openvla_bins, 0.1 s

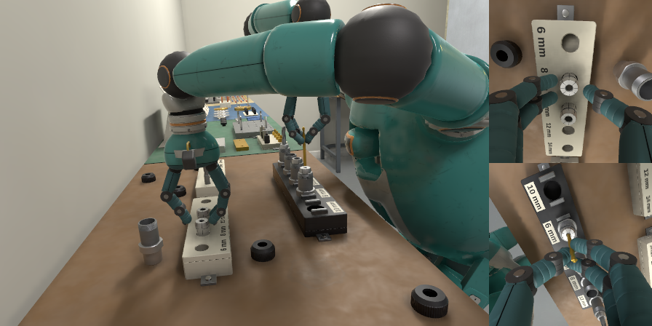R 127 -55 705, 0 97 25, -97 -6 22, 0, tips 0 -5 145, 12 8 146, -12 1 145. L -77 89 587, 8 96 27, -100 9 -3, 29, tips 0 24 145, 12 -23 147, -12 -23 147. Base. Camera 1175, -7 -96 -27

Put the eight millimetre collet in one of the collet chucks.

128 129 128 128 128 128 0 128 128 128 128 128 128 128 128 128 128 130 129 128 128 128 60 128 128 128 128 128 128 128 128 128 128 128 128
